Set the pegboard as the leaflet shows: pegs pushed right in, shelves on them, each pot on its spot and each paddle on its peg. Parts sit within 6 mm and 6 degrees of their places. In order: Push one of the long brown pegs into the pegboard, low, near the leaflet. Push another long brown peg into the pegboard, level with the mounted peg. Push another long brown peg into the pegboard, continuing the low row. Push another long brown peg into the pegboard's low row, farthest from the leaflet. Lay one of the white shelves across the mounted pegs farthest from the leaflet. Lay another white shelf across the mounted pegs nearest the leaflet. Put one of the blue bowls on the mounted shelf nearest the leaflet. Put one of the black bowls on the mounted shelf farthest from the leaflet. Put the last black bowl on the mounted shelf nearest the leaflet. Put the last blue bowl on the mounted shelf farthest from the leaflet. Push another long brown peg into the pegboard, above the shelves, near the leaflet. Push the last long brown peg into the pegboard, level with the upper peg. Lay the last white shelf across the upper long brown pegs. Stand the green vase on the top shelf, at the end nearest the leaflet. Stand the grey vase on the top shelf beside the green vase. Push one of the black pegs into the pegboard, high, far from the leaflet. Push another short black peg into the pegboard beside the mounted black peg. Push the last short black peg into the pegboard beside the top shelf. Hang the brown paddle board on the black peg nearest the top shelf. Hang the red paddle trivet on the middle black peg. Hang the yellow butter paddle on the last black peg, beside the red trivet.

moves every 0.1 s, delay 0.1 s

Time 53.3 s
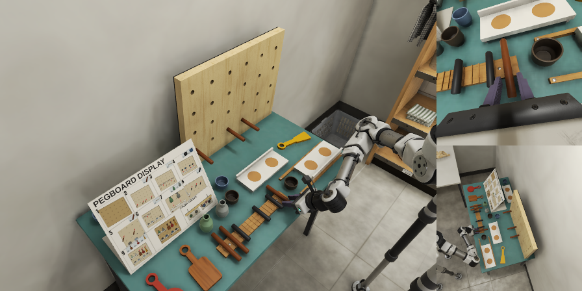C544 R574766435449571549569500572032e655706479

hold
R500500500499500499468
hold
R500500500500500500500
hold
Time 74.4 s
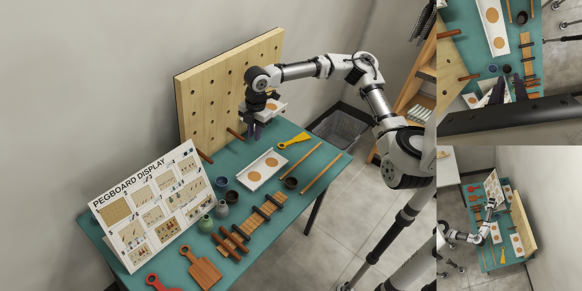C544 R532693450505600494572493431020e620637477

B555542500
B557543500
B557544501
B558545500
B558544500
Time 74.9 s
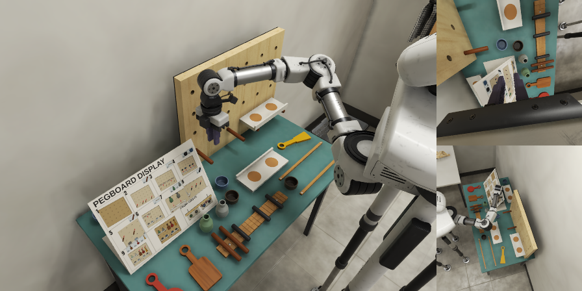C544 R496693445505600494572493431020e585637472

B556543500
B554541501
B551539501
B547536500
B542533500
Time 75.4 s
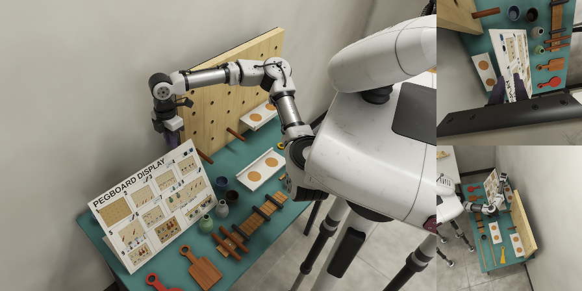C544 R460693439505600495572493432020e549637466

B537529500
B532524501
B525519500
B519514500
B512509500
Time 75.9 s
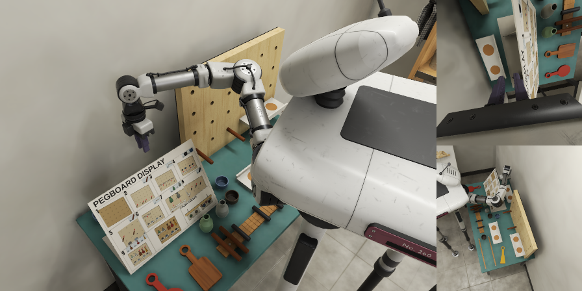C544 R439694436505600495572492432020e526637463

hold
hold
hold
hold
hold
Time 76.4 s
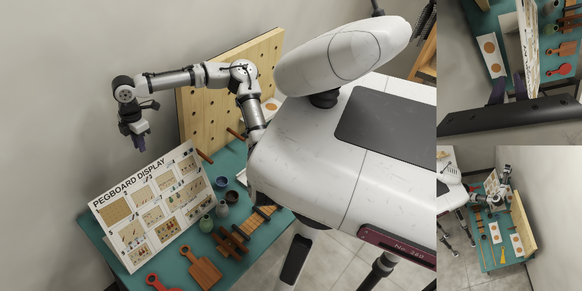C544 R437693435505600495573493432020e522637462

R496504503
R492509506
R486519509
R483528511500500499500
R485536510e486518502
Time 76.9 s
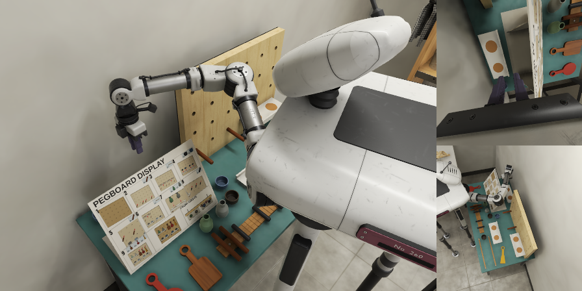C544 R433699438505600494573492432020e519640462

R490541507e491519503
R496544503e496520504
R499546501e497521504
R501546499e499522504
R502546498e497523503
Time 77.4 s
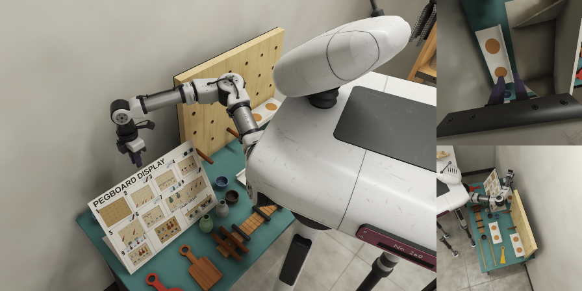C544 R429721440506600494572492432020e514651464

R502546498e499523503
R501545499e497524502
R501542499e497521501
R501538499e496520500
R501527499e498515500
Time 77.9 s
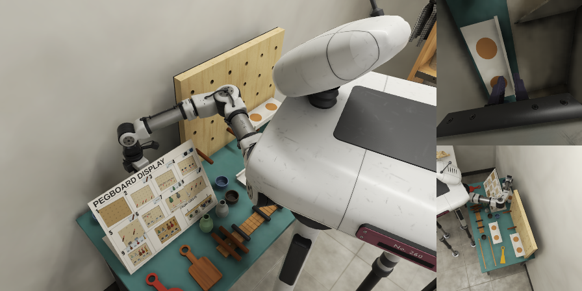C544 R430744439506600494572492432020e512663465

R501517500e499508500
R500507500
R500502500
hold
hold
hold
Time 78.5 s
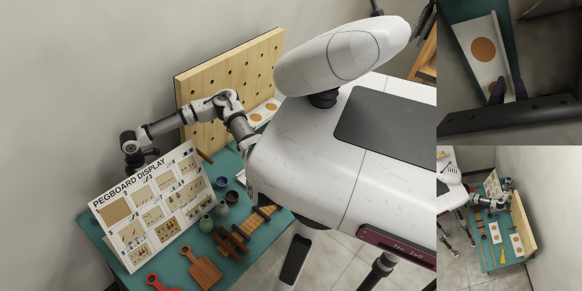C544 R431751439506600495572492432020e512667465

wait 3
Re498492499
Re494478497
Re489468494
Re488465492
R501500500499500500500e488469491
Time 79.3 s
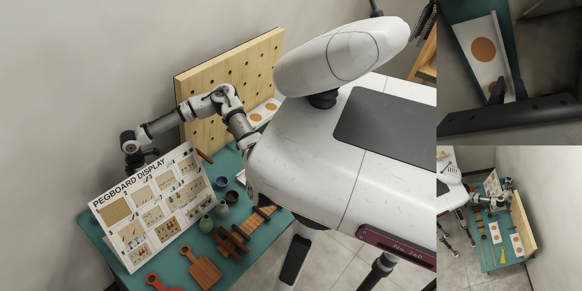C544 R430751439506600495572492432020e509659464

R500500499e487469489
R500500500e489476490
Re493488494
hold
hold
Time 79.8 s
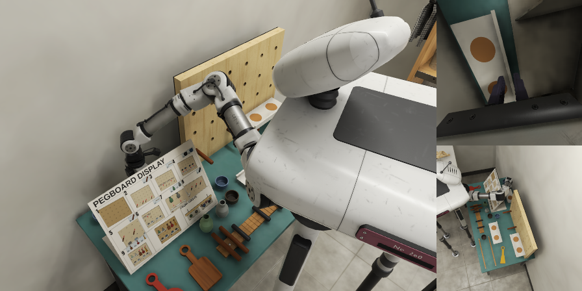C544 R431751439506600494572492432020e504646459

hold
R500502500
R500506500
R501513500501500500500
R501518500
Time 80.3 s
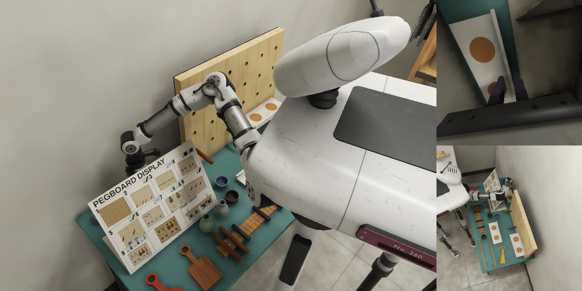C544 R431752439506600494572492432020e504647459

R501521500501500501500
R501521501
R501518501e496508500
R500514500
R500509500
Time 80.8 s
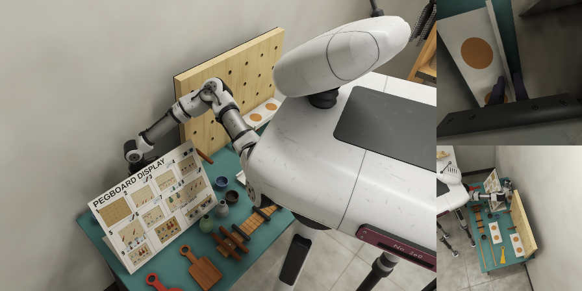C544 R431762440505600495572493431020e502652460

R501506500
R500502500
hold
R500500500500500500480
R500500500
hold
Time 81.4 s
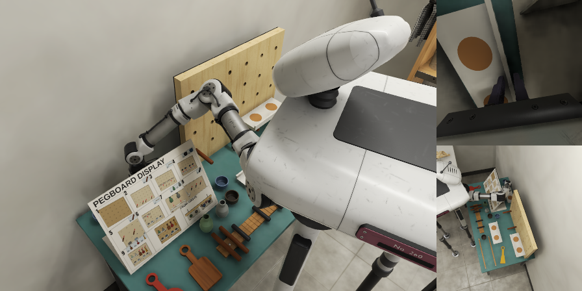C544 R431764440505600495572493431020e501654460

hold
hold
hold
R500501500500500500500
hold
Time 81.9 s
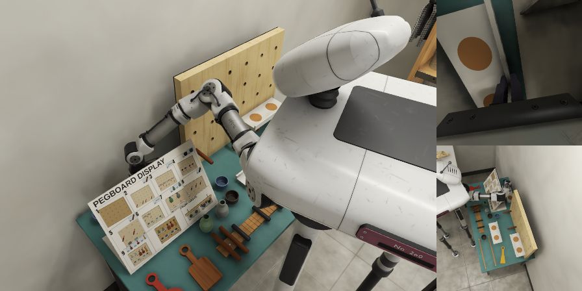C544 R431764440505600496573494431008e501654460

hold
R500497500
R500493500
R501486499
R500477500
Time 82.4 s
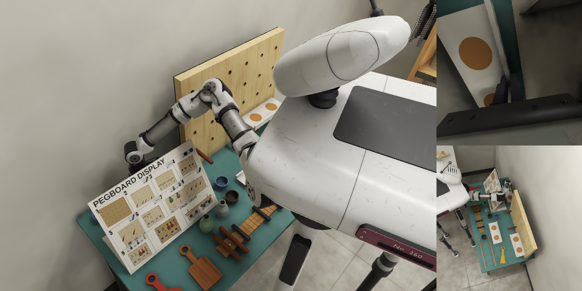C544 R431762440505600495573493431008e502653460

R500466500e508477498
R500458500e513479500
R500451500e517483502
R500447501e519488504
R500445500e519490504
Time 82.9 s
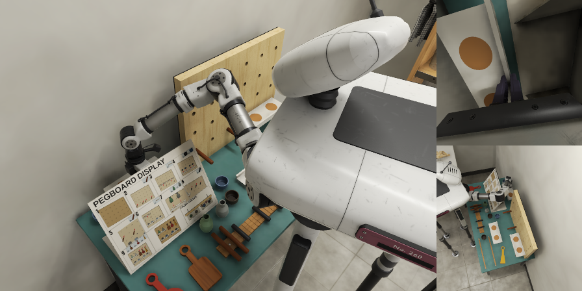C544 R431742440505600496573494431008e507644460

R500444500e517495504
R500444500e514492501
R500444500e511494501
R500444500e508499502
R500445500e506498501
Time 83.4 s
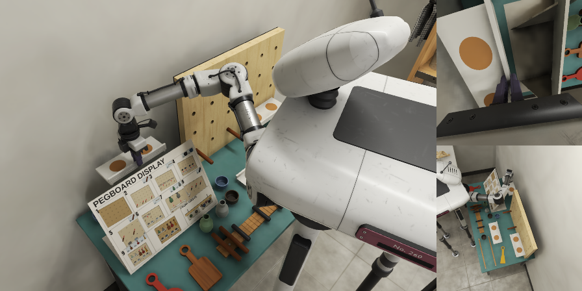C544 R431713439505600495572493431008e516640462

R502447499e504491498
R505450496501500500500e505494499
R515460491501500501500e512495501
R525473486501500501500e522491501
R536486481501501501500e531489501
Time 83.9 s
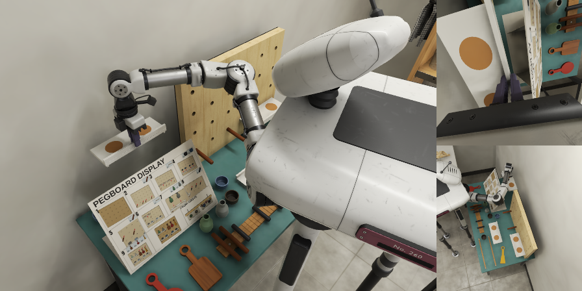C544 R435689437504600496572495431008e520638462

R544495476502501501500e537492502
R548499474502501501500e541493501
R548500476501501501500e539501502
R547501487501501501500e541509503
R545501501e545511501
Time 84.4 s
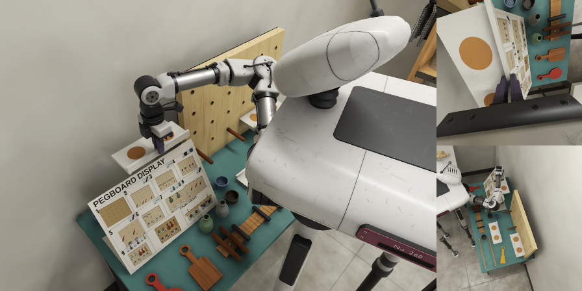C544 R458686426501600499571499430008e539634462

R543502517e549512498
R542502529e554516496
R541502537500500500500e553519493
R540502540e551518489
R540501540e548514485
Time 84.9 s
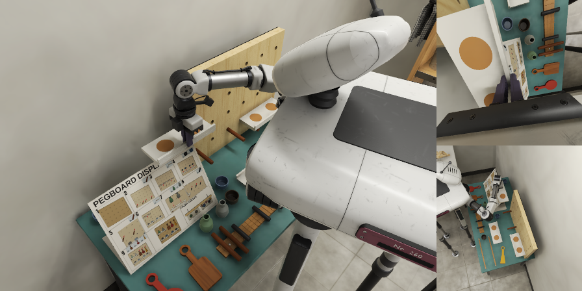C544 R480687438500600499571499430008e564642461

R540501539e547501478
R540501539e543499476
R540501540e538503477
R540501540e534498475
R539502540e529496476
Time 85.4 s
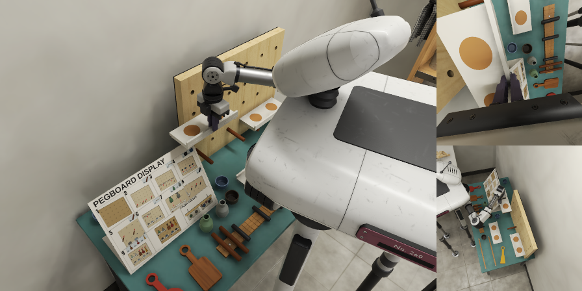C544 R501688459500600499571499430008e588646451

R537504538e524503481
R533509534e518511487
R524521527e513517493
R514532520e508519498
R505543512e505522501
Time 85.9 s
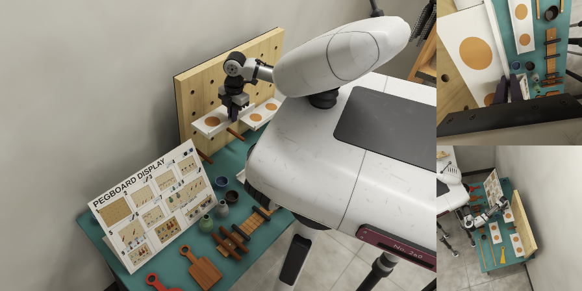C544 R517694476500600499571500430008e600649442

R499550507500500500500e501524504
R496550505e498526506
R494546505e497523506
R494540505e497520505
R494536506e496517505
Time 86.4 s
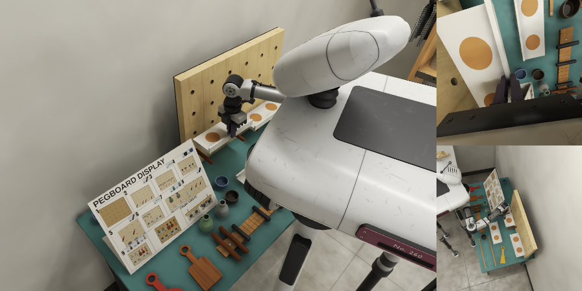C544 R516719480501600499571499430008e600661444

R494531506
R495527505
R496518503
R498511502
R499505501
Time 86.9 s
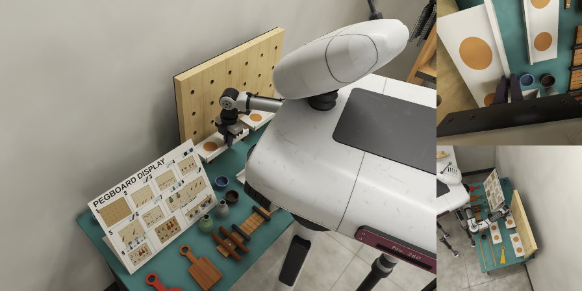C544 R514733482500600499571499430008e597669447

hold
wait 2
R500499502
R500500504501500501500
R500502507
R501504509502500502500
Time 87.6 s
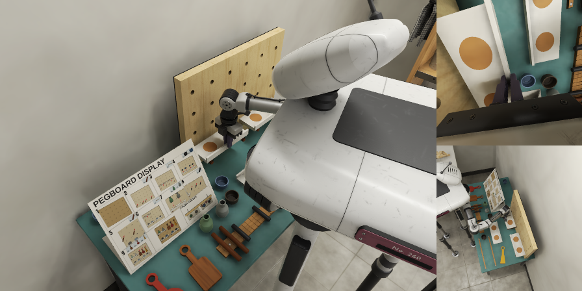C544 R514734483500600500571500430008e597670447

R501505509
R501507508
R500508505501499501500
R500508502
R500507500
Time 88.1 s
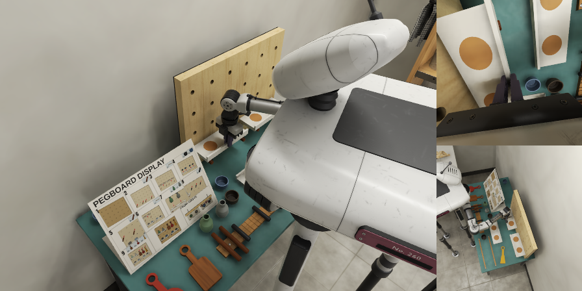C544 R514737487498600501572502430008e597673447

R500506500
hold
R500501501
R500500500
hold
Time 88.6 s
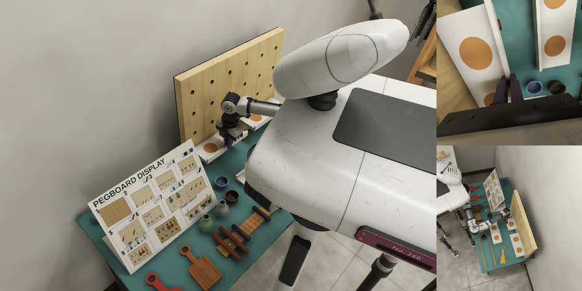C544 R514740487498600502572503430008e597674447

hold
hold
R500500500500500500512
hold
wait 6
R500496500
